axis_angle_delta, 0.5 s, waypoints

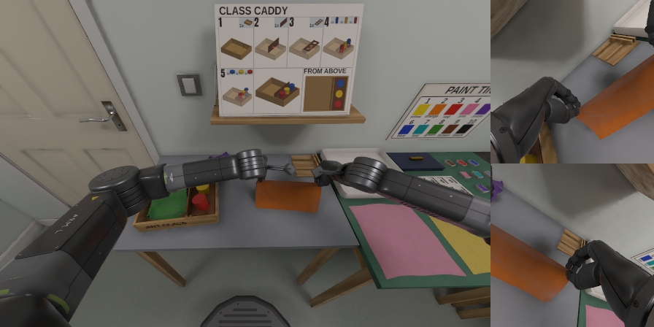R 493 -274 125, 11 4 -99, 99 -8 10, 0, tips 16 42 122, 23 55 124, 6 54 123, -10 43 56, -22 41 51. L 519 -61 125, 8 -6 -99, -98 18 -10, 0, tips 15 -39 125, 25 -50 125, 7 -52 125, -10 -43 56, -22 -42 51. Base. Head 0 42. Camera 94 -2 612, 72 0 -70, 0 -100 0

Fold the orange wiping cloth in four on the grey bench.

right position: 1.6 1.9 2.9; rotation: 0.02 -0.61 0.79 7.0; gripper: 0.1; thumb: 0.1 0.5 -0.2; index: -0.1 -0.3 -0.1; middle: 0.0 -0.2 -0.1; ring: 0.0 0.0 0.0; little: 0.0 0.0 0.0
left position: -0.5 1.9 3.0; rotation: -0.10 -0.62 0.78 6.9; thumb: 0.1 -1.5 -0.5; index: -0.2 0.7 -0.3; middle: -0.1 0.6 -0.3; ring: 0.0 0.0 0.0; little: 0.1 0.1 0.1
base: 0.1 0.0 0.0
